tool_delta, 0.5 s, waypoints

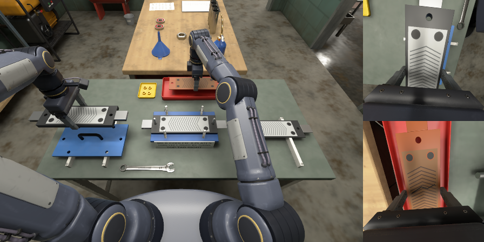R 71 569 639, 0 100 2, 1 2 -100, 87. L -372 475 354, 0 100 0, 0 0 -100, 88. Base. Head 0 55. Camera 1452, 0 82 57, 100 0 0

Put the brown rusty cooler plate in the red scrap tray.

R500500520499500500490 L500500498500500500490 B500500500
